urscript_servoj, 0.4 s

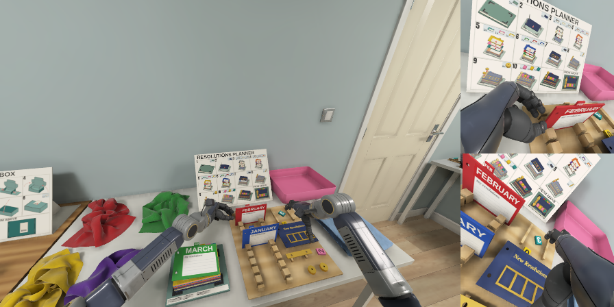R joints 69 50 -57 92 46 -79 0, 522 -397 75, 0 0 -100, 100 0 0, 96, tips 15 -36 106, 21 130 107, 4 130 108, -12 131 105, -30 123 86. L joints 11 55 -68 64 53 -28 64, 630 -130 78, 0 -83 -56, -100 -1 0, 12, tips 15 -33 125, 24 -60 125, 7 -61 126, -10 -40 66, -22 -40 59. Torso joints 480. Base. Head -12 24. Camera 124 -21 616, 89 -19 -41, -21 -98 0
servoj([1.2101, 0.8746, -0.9969, 1.6075, 0.8035, -1.3791, -0.0015]) # right
rq_move(0) # right
set_thumb([0.015, -0.036, 0.106]) # right
set_index([0.021, 0.130, 0.107]) # right
set_middle([0.004, 0.130, 0.108]) # right
set_ring([-0.012, 0.131, 0.105]) # right
set_little([-0.030, 0.123, 0.086]) # right
servoj([0.1936, 0.9646, -1.1931, 1.1184, 0.9295, -0.4852, 1.1210]) # left
rq_move(224) # left
set_thumb([0.015, -0.033, 0.125]) # left
set_index([0.024, -0.060, 0.125]) # left
set_middle([0.007, -0.061, 0.126]) # left
set_ring([-0.010, -0.040, 0.066]) # left
set_little([-0.022, -0.040, 0.059]) # left
set_torso([0.480])
set_base([0.000, 0.000, 0.0000])
set_head([-0.2101, 0.4197])

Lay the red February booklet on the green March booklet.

servoj([1.2103, 0.8748, -0.9965, 1.6060, 0.8043, -1.3785, -0.0027]) # right
set_thumb([0.015, -0.037, 0.106]) # right
set_little([-0.030, 0.125, 0.083]) # right
servoj([0.1532, 0.9608, -1.1823, 1.0853, 0.9042, -0.4695, 1.1393]) # left
rq_move(223) # left
set_middle([0.007, -0.060, 0.126]) # left
set_head([-0.2101, 0.4182])
